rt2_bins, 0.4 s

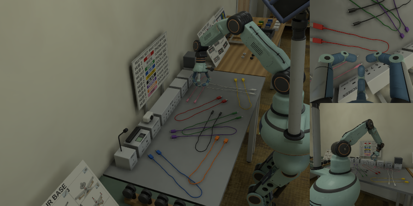R 488 -151 939, -10 37 -92, 79 60 16, 25, tips 0 -21 133, 18 10 133, -18 10 133. Base. Camera -65 1486 1977, 40 -73 -55, -90 -42 -9

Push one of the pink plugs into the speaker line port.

0 144 108 87 133 125 107 210 128 128 128 128 128 128 128 128 128 128 128 128
